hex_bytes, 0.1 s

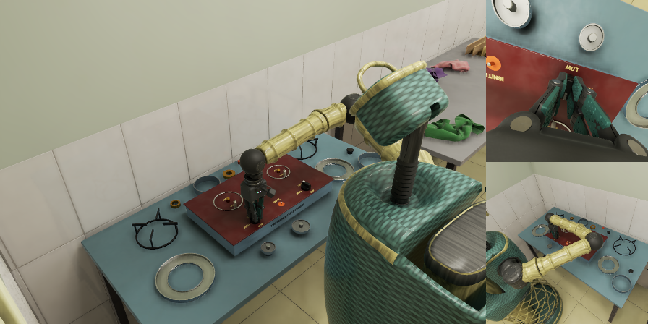R -11 969 1104, -1 100 0, -76 -1 -65, 12. Base. Camera 1080, -3 56 83, 100 6 0

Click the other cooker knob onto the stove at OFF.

801800827800800800FFF800800800
